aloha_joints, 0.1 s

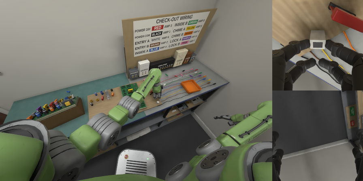R joints 56 -15 85 45 66 -154 -2, 318 -543 126, 0 0 -100, 98 20 0, 126, tips 18 -74 147, 18 74 147, -18 74 147, -18 -74 147. L joints -28 47 9 41 52 -113 -127, 589 -151 48, -6 -27 -96, 97 -23 1, 21, tips 18 18 147, 18 -19 147, -18 -10 144, -18 10 144. Torso joints 741. Base. Camera 108 4 721, 62 6 -79, 9 -100 0
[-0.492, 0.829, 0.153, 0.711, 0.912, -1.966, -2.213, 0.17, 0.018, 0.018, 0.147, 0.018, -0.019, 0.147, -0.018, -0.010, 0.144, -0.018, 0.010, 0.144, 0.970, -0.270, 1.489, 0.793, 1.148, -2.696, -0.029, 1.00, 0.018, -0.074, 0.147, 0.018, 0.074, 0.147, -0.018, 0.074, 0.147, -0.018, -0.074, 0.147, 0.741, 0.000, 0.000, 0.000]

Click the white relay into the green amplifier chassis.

[-0.492, 0.827, 0.152, 0.712, 0.912, -1.965, -2.214, 0.04, 0.018, -0.008, 0.133, 0.018, 0.018, 0.126, -0.018, 0.016, 0.127, -0.018, -0.017, 0.128, 0.970, -0.269, 1.490, 0.792, 1.148, -2.696, -0.029, 1.00, 0.018, -0.074, 0.147, 0.018, 0.074, 0.147, -0.018, 0.074, 0.147, -0.018, -0.074, 0.147, 0.741, 0.000, 0.000, 0.000]
